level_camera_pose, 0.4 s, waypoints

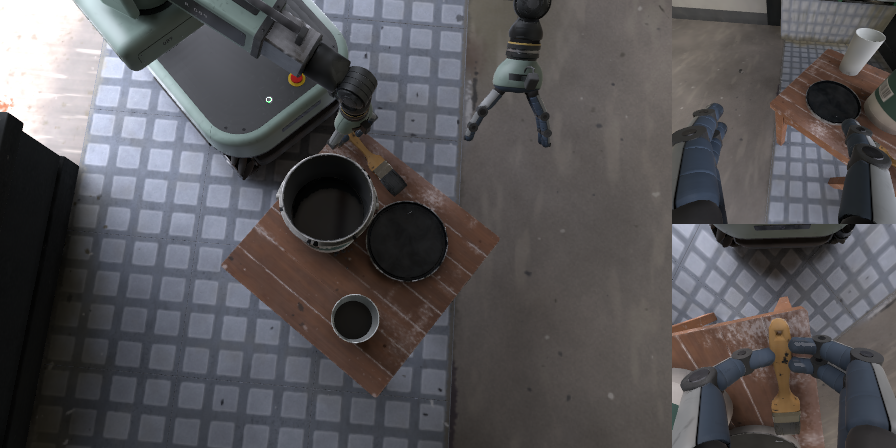R 49 1183 452, 0 100 0, 75 0 66, 12, tips 0 -17 129, 12 12 129, -12 12 130. L 349 1015 387, -5 57 -82, -100 0 6, 126, tips 0 75 145, 12 -74 147, -12 -74 147. Camera 1660, 1 98 20, 100 -1 0
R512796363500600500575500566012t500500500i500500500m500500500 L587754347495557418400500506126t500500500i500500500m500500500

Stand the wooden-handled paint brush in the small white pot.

R512791363500600500575500566000t500510494i500492496m500492496
